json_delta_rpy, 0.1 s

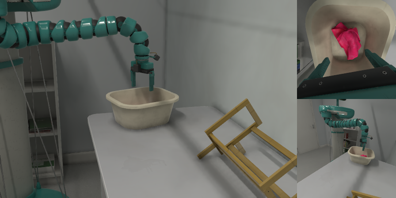R 566 295 173, 1 1 -100, 98 -22 1, 110. Camera 1443 -1121 612, -49 82 -29, 86 51 1

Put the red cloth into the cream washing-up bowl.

{"arm": {"position": {"x": -2.6, "y": -2.6, "z": 19.7}}}
